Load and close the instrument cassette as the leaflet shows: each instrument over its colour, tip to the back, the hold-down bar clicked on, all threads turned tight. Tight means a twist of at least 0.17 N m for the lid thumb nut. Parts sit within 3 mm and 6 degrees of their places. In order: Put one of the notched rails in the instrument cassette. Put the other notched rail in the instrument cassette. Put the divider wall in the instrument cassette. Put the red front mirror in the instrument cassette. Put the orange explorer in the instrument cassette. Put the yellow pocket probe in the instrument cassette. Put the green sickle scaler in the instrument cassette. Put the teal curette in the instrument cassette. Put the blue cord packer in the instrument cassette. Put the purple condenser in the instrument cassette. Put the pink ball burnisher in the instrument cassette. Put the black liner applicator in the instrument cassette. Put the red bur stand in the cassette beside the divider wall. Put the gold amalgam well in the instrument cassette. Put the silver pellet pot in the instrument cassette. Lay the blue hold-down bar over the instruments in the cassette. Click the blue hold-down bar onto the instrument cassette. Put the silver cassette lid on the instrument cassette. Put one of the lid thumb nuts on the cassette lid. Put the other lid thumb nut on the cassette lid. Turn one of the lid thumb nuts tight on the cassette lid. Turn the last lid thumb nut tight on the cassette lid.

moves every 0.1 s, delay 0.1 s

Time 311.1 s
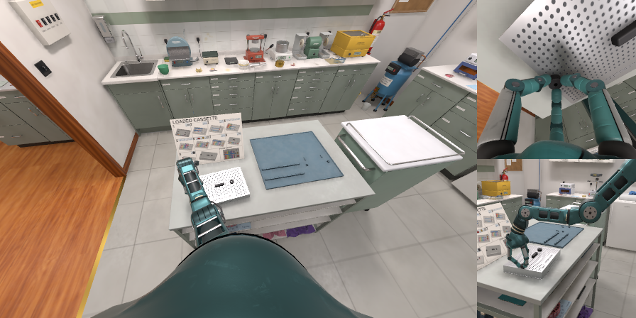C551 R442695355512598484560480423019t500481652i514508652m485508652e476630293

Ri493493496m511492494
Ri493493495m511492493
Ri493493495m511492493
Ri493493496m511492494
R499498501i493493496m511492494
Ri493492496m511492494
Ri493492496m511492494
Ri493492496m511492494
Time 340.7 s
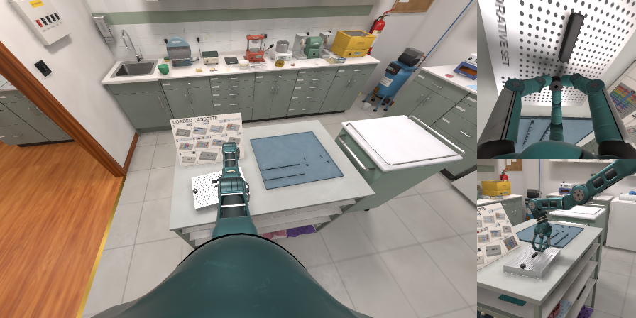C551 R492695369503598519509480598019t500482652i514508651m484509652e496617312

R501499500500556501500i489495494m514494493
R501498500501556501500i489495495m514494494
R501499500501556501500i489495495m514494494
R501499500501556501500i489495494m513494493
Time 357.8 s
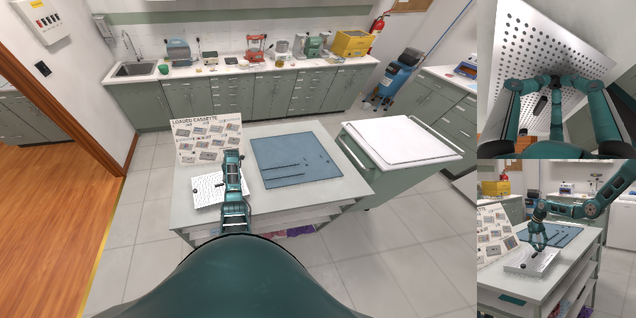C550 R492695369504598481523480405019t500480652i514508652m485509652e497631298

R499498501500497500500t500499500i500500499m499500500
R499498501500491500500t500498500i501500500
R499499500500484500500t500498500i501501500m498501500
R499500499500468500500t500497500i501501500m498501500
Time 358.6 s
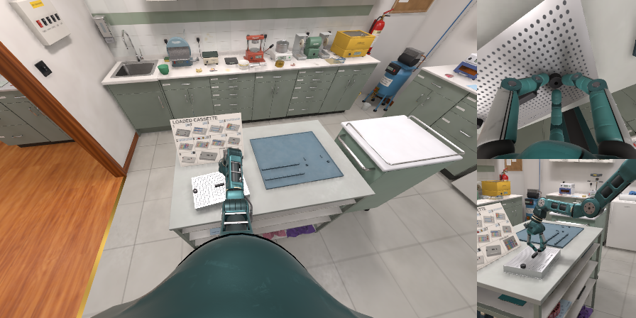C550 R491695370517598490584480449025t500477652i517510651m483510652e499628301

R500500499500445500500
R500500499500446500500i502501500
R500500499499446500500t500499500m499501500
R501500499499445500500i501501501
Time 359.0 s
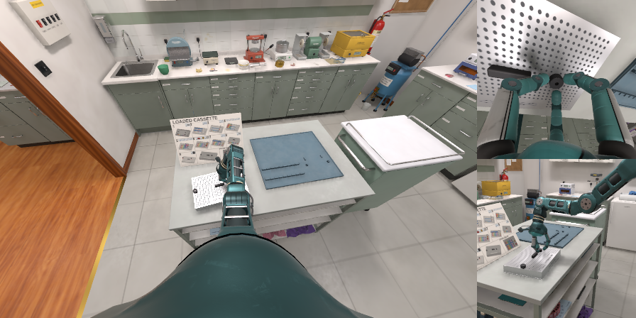C550 R491695369519598504596480517028t500477652i519511652m481511652e499625305

R501499500500445500500
R501499499500446500500m499501501
R501500499499446500500
R501500500499446500500
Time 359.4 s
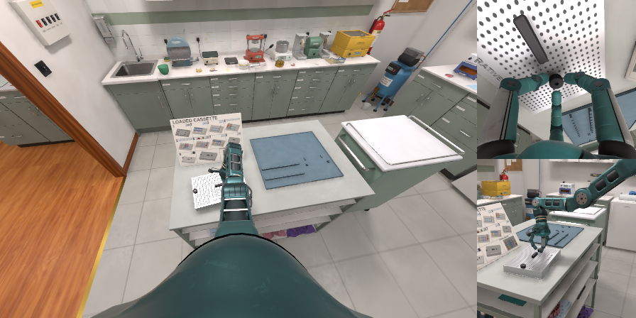C550 R492695369509598518544480588031t500476652i521512652m480512652e497618311

R500499500500445500500
R500500500500445500500
R501500500500446500500
R501500500500446499500
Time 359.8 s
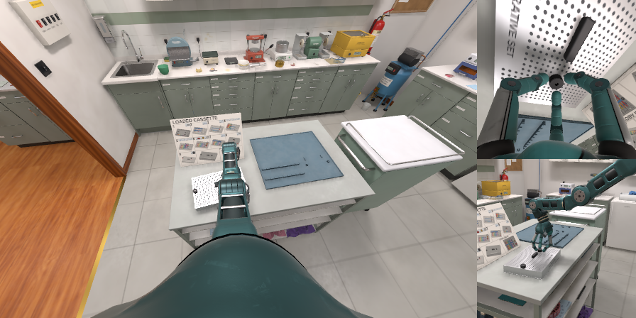C550 R492695369494598519474480595031t500476652i521512652m479512653e496618311

R500500500500445499500
R500500501500445500500
R500500501500446500500
R500500501500446500500
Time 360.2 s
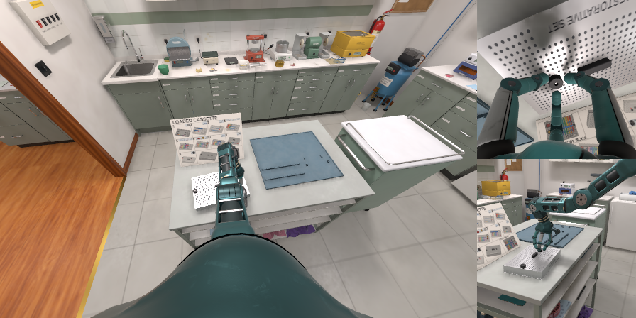C550 R492695369482598509413480545031t500476652i521512652m479512653e494621308

R499500501500445499500
R499500501501445499500
R499500501501446500500
R500500500500446500500
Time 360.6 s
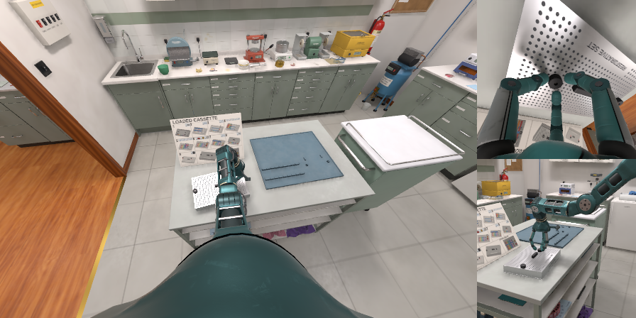C550 R492694370482598493408481466031t500476652i521512652m479512653e494627303

R500500500500446500500
R499501500500446500500
R499501500500449501500
R500500501501468501500
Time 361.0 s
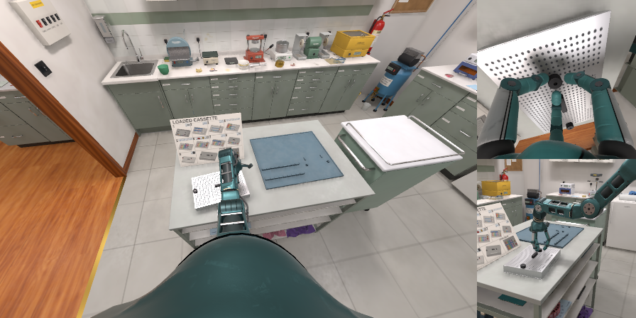C550 R491695369493598482462480410031t500476652i521512652m479512653e495630299

R501500501501489500500
hold
hold
R500500499500501500500t500502500i498499500m503498500
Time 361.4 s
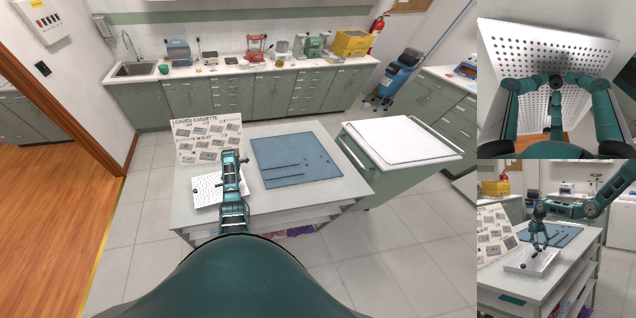C550 R492695370498598481489481402031t500476652i521512652m479512653e496631298

R501501499500502500500t500504500i496498500m505497500
R501501499500505500500t500504500i496498500
R501500500500510500500t500504500i496497500m505497499
R500500499499527500500t500499500i496497500m501499499
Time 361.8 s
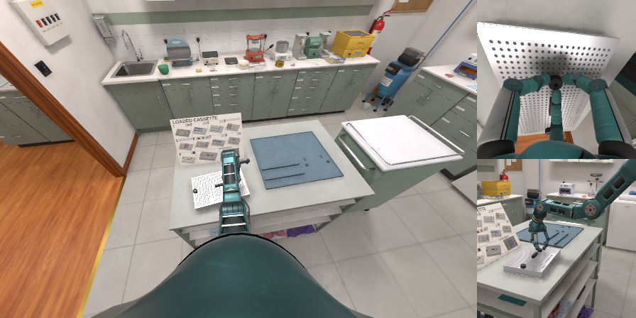C550 R492695370497598481483481403024t500479652i517510653m483510653e496631298

R501500499499545500500t500501499i499499499m503498498
R501500499500554500500t500505498i495497497m506497497
R501499499501555500500t500509496i492495495m510494495
R501499499500555499500t500511496i490494494m512493494
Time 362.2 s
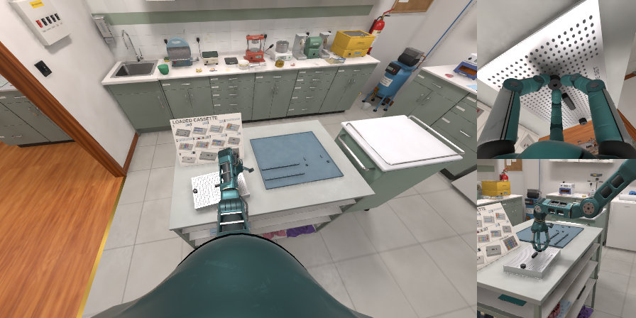C550 R492695369484598489421480442020t500480652i514508651m485509652e495629300

R501500499499556499500i491495495m512493494
R501499499500555500500i492495496
R501499499500555500500
R501500499499555500500
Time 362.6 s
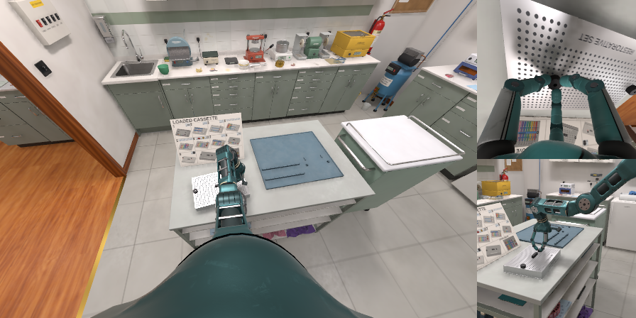C551 R492695369480598503402480510018t500481652i513508651m485509652e494625304

R501500498499556500500
R500499498500556500500
R500499498499555500500
R500500498499555501500
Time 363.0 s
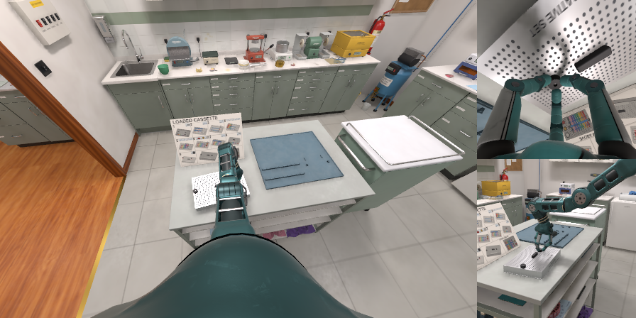C551 R492695369491598517451481585018t500481652i514508651m485509652e494618310

R500500498500556501500
R500499498500556501500
R500499498500555501500
R499500498500555502500
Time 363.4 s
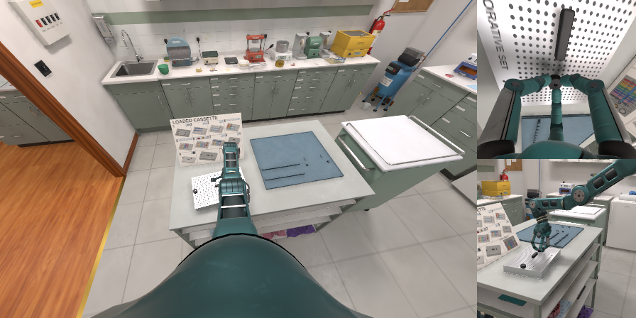C551 R492695369505598519520480596018t500481652i514508651m486508652e496617311

R499500499500556502500
R499500499500556501500i491494495m510493495
R499500499500556501500
R499500500501556501500i491494495m509494495
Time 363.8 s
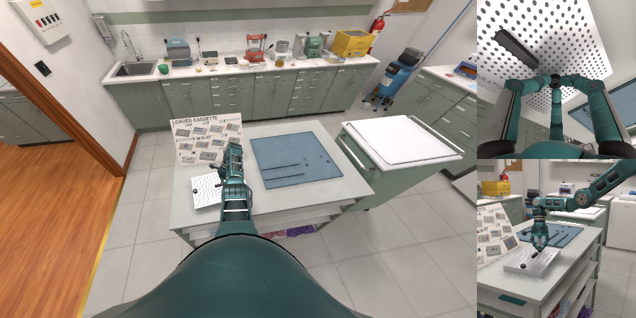C551 R492695369518598509584480550017t500481652i514508651m486508652e498621308

R499501500501556501500
R499501500501556501500t500510495i492494495m508494495
R500500500501556501500i492494496m508494496
R500500501502555501500i492494496m507495496
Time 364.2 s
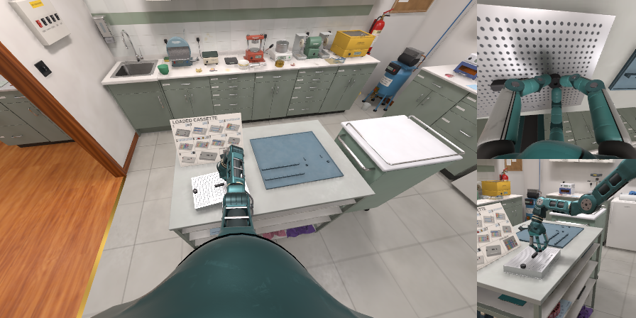C551 R492695369519598493593479470017t500480652i513508651m487508651e499626303

R500501501502556500500i493494496m507495496
R500501501501556500500t500511495i494494497m507495497
R500501501501552500500i494494497m507495497
R500501501502532500500i495494497m506495497
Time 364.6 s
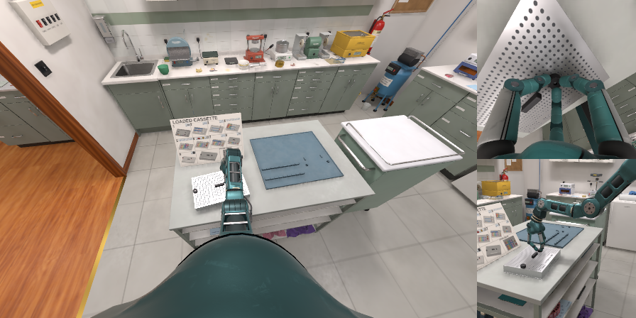C550 R492695369506598480532479408016t500480652i512507651m487507651e498630299

R500501501502511500500i495494496m507494496
Ri495493496m507494496
Rt500510495i497494497m505495497
Rt500506497i499497499m502497499
R500499501t500502499i499499500m501499500
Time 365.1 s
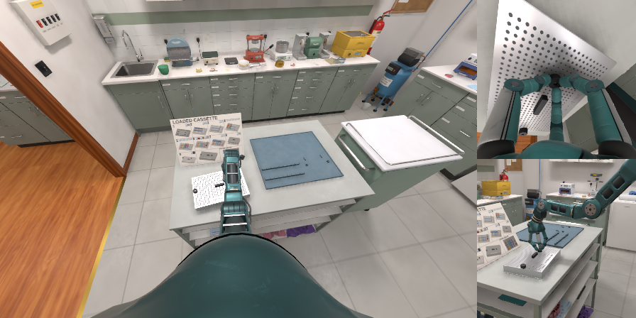C550 R492695370504598481523481405016t500480652i513507650m487508652e497631298

Rt500499500i499500500m499500500
R500499500501499500500t500499500i501500500
R500500500502497500500t500498500i501501500m499501500
R499500500502492501500t500498500i502501500m498501500
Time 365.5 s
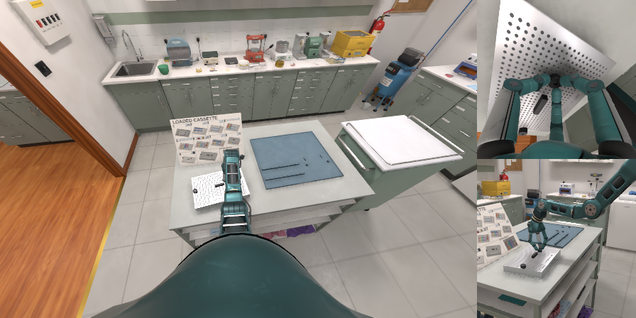C550 R492694370505598482524481405019t500479652i513508651m486508652e497631297

R500500500502485501500t500497500i503502500m497502500
R500501500502472501500t500499500
R499501499502459501500i502501500m497502500
R499500499502454502500i503502501m497502500
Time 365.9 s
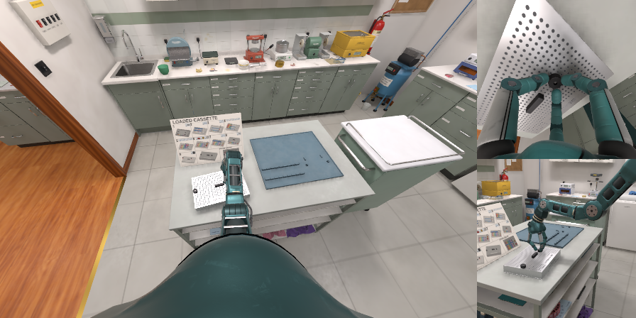C550 R492695369509599487554485417025t500476652i516510651m483510652e499632296

R500500499502453502500
R501500500501453503500
R501501500500453503500
R501500501500453503500i501501500
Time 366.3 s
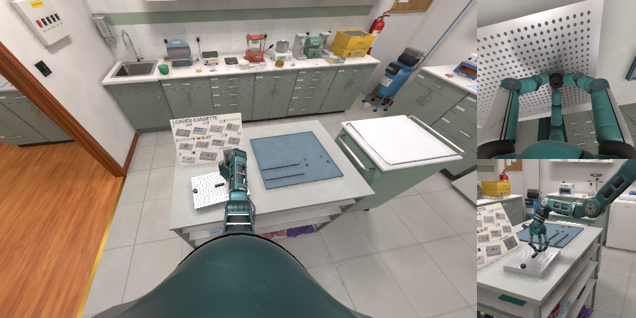C550 R491695369511599496593488464028t500477652i519511652m480511652e501630300

R500500500500454502500
R500500500500457502500i501501500
R500501500499461502500i501501501m499500501
R500501500499471502500
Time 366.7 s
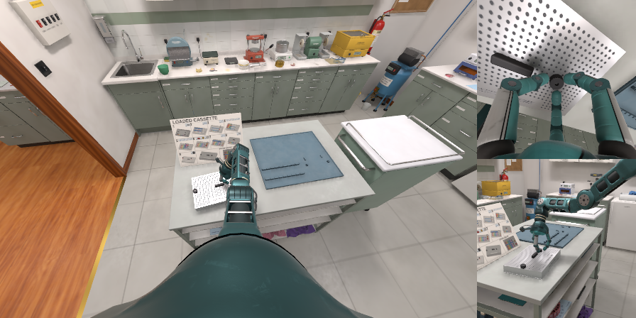C550 R492695369508600503595491531029t500477652i520511652m480511652e502621309

R500500500499486501500
hold
hold
hold
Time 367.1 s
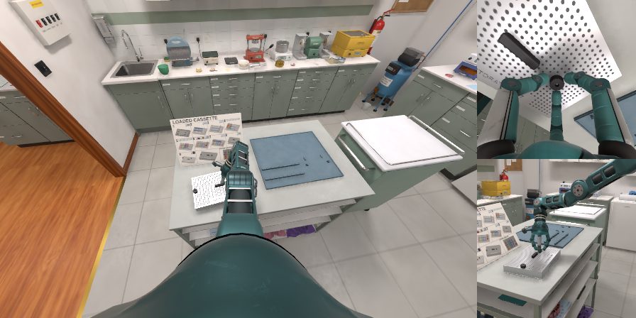C551 R492696369506600504583493555031t500477652i521512653m479512653e502612315

hold
hold
R500500501
hold
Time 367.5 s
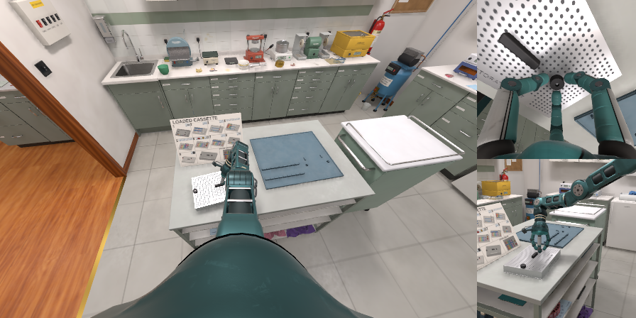C550 R492695369506600504583493555031t500477652i521512653m479512653e502612316

hold
hold
R500500499500501500500t500505500i495497500m505497500
R500500499500502500500
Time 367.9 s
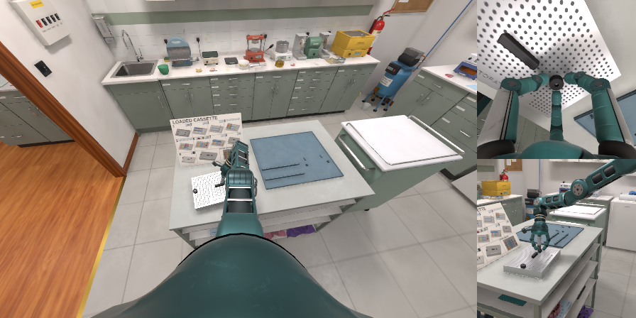C550 R492695370506600504583493555031t500477652i521512653m479512653e502611316

R500500500500504500500m505497499
R500500501500509500500t500505500i499499499m505497499
R501501500500524500500t500503499i495497498m504498498
R501500500501540500500t500506497i490494495m509495495
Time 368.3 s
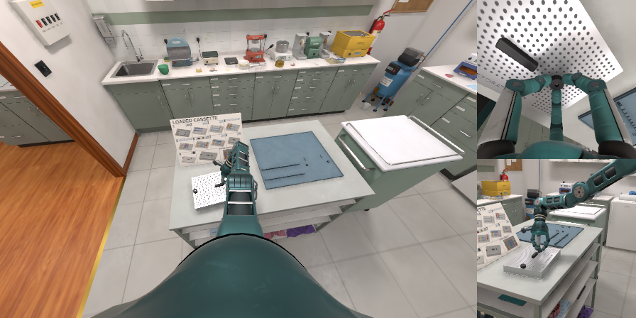C550 R492696369507600502592493538021t500482653i517510653m484509653e503617312

R501500500501548500500t500510494i485492492m514492492
R500500500500549500500t500513494i484490491m516491491
R500500500500549500500t500514493i482490490m517490490
R500500500500549500500t500514493m517490490
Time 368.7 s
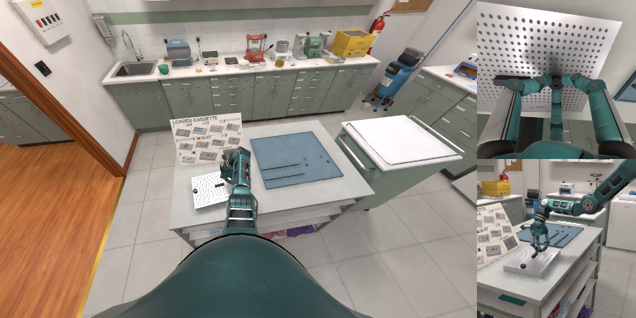C551 R492696369507600498597493476019t500482652i516509652m485508652e503627302

R501499500501549500500
R501499500501549499500
R501499500500549499500
R501499500501546500500
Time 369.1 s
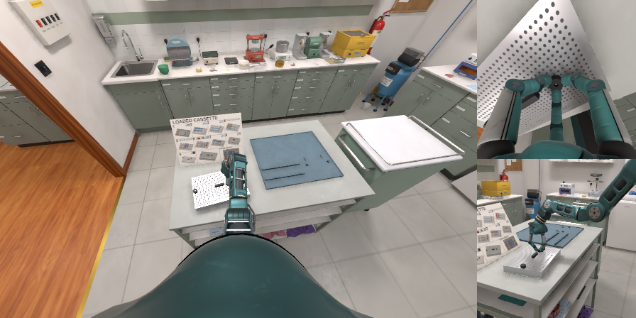C551 R492696369504600493555492417018t500482652i515509652m486508652e501634293

R500499500501529500500
hold
R500499500500501499500
hold
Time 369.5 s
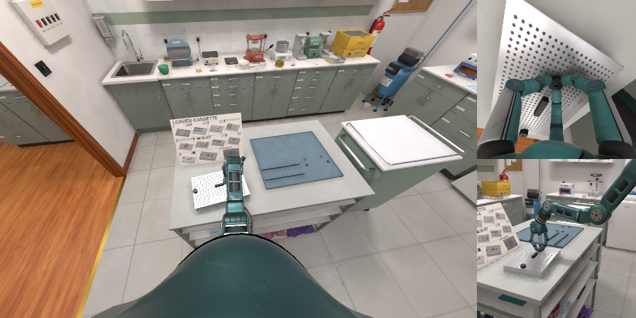C550 R492696370501600493523493403018t500482652i515509652m485508652e498636290

hold
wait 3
R501498499
hold
hold
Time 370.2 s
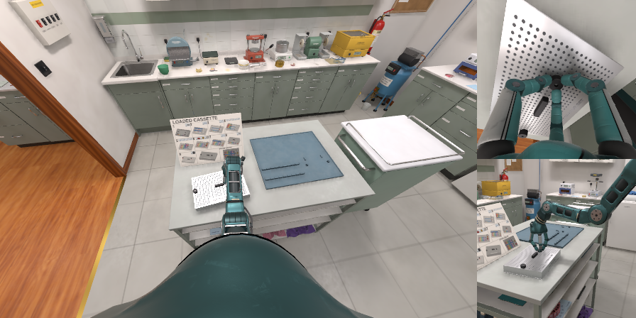C551 R492696369502600493524493403018t500482652i515509652m486508652e498636290

Rt500511495i487492493m513492493
R500497499500497500500t500504498i496497498m504497498
R500497500500492500500t500499500i501500500m499500500
R500498500500485500500t500499500m499501500
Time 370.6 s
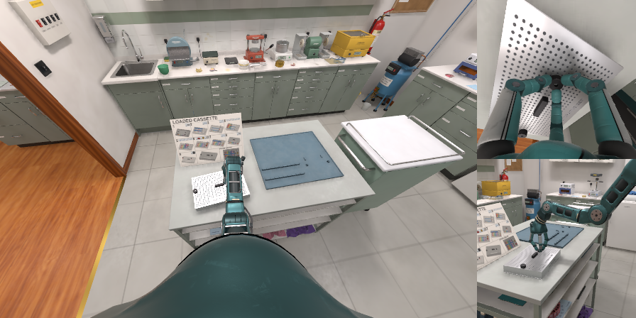C551 R492696369502600493526493404019t500482652i516509652m485509652e499636290

R500498499500471500500t500498500i501501500m499501500
R500499499500459500500t500498500i502501500m499501500
R500501499500454500500t500498500m498501500
R500501500500453500500t500498499
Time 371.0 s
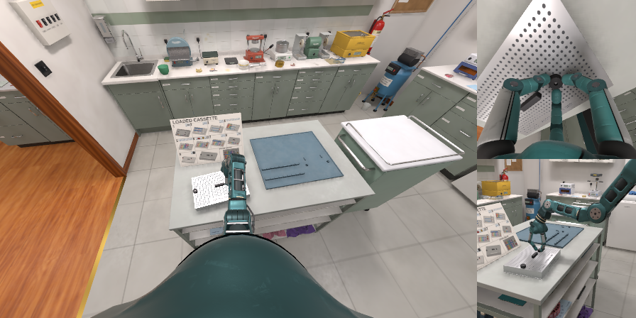C550 R492695370505600494562493422024t500479652i517510652m483510652e500635293

R501500500499453501500t500499500i502501500m497501500
R500499500499453501500t500499500
R500499500500453500500m498501500
R500500500500453500500
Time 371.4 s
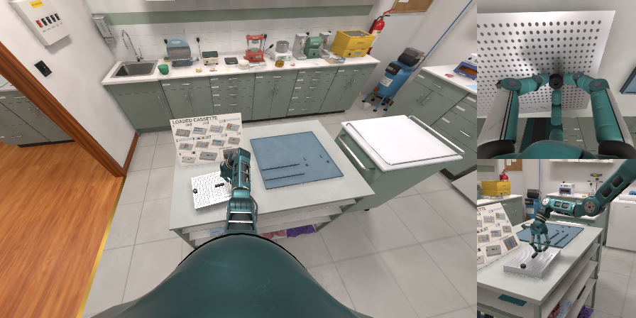C550 R492695369507600498598493481028t500477652i519511652m481511652e503628301

R500500500500453500500
R500500500500457500500
R500500500500473501500i501500500
hold
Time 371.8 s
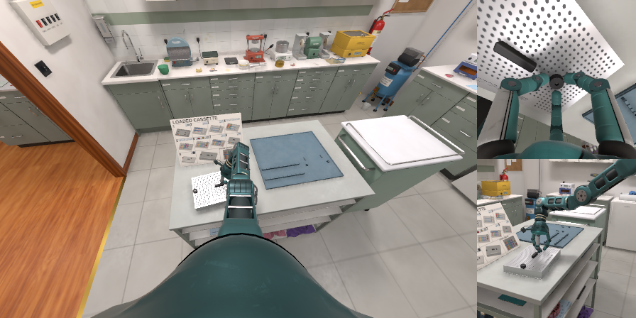C550 R492695369507600504587492548030t500477652i520511652m480512652e502616313

hold
hold
R500500500499501499500t500504500i496497500m504498500
R500501500499502499500
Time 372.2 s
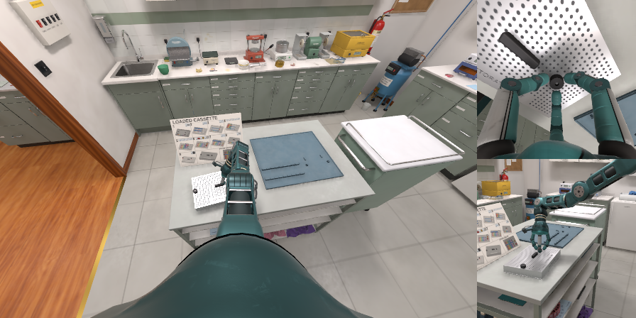C550 R492695369505600504583493555030t500477652i521512653m480512652e502614315

R500500501500504500500t500504500m504498500
R500500501500509500500t500504500i495497500m504497500
R500500500500525500500t500501500i498499499m501499499
R500500500501540500500t500506497i492495496m507496496
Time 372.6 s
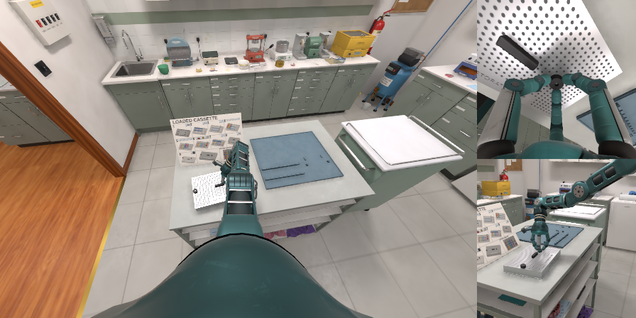C551 R492695369506600503587493549022t500480653i517510653m484509653e502614314

R501500500500547500500t500512494i486492491m514492491
R501500500500549500500t500515492i481489488m518490489
R501500500500550500500t500514493i482490489m517490490
R501500500501550500500i483490490
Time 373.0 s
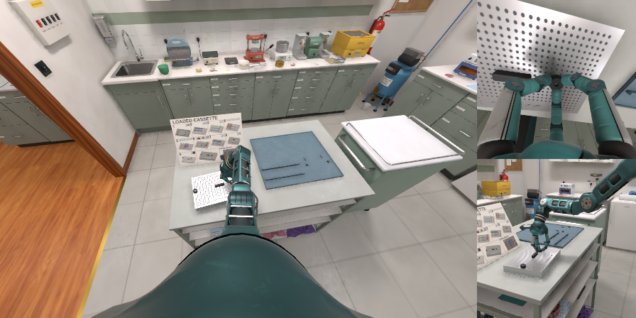C551 R492695369507600498599493486019t500482652i515509652m485508651e503627303

R501499499501550499500
R501499499501549499500m516490491
R501500499500549500500
R501499499501546500500
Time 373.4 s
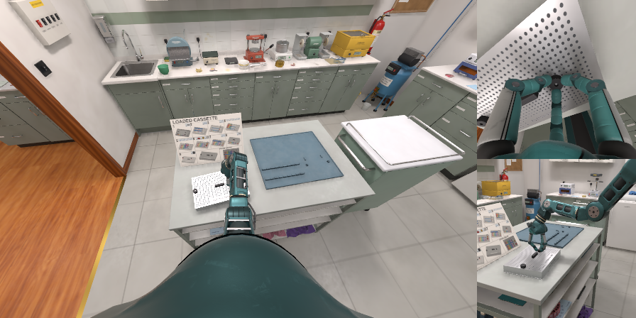C551 R492695369504600494563492422018t500482652i515509652m485508651e501634293

R501499499501529499500
hold
hold
hold
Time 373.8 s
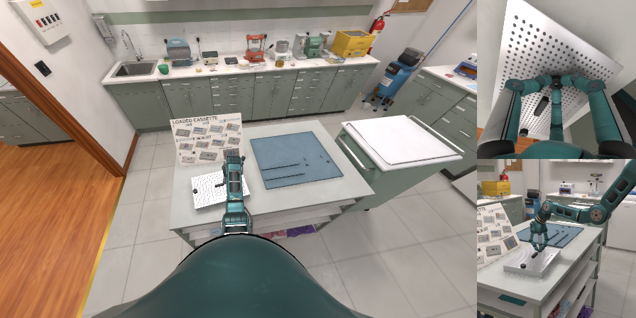C551 R492695370501600493523493403018t500482652i515509652m485508651e499636290

R501499499500499500500t500507497i491495496m508495496
R501498499500497500500t500499500i499500500m501500500
R501498499500492500500i501500500m499500500
R500499499500485500500t500499500i501501500m499501500
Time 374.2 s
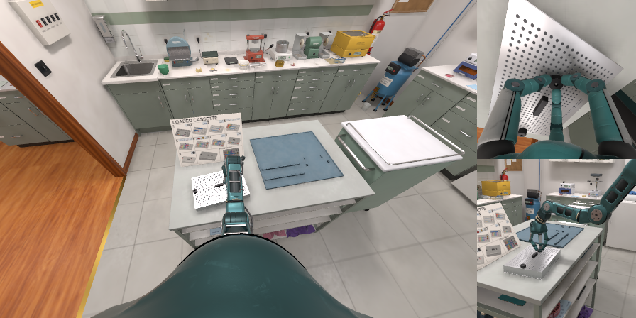C551 R492695369501600493527493404021t500480652i516509652m484509652e499636290

R500499499500471500500t500499499i502501499m498501499
R500500500500459500500t500499499
R500500500500454500500
R500500500500453500500t500499500
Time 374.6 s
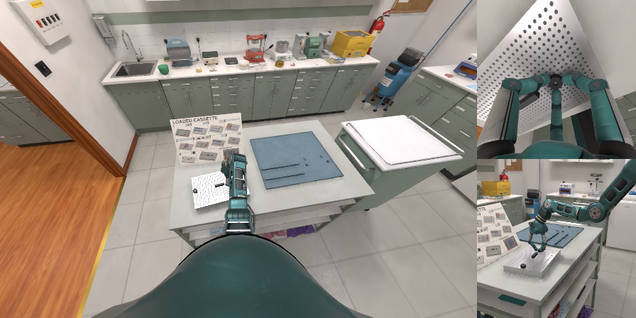C550 R492695369505600494569493428024t500479651i517510651m483510651e500635293

R500500500500453500500i502501501m498501501
R500500501500453500500
R501499501500453500500t500499501
R501499500500453500500m499501501
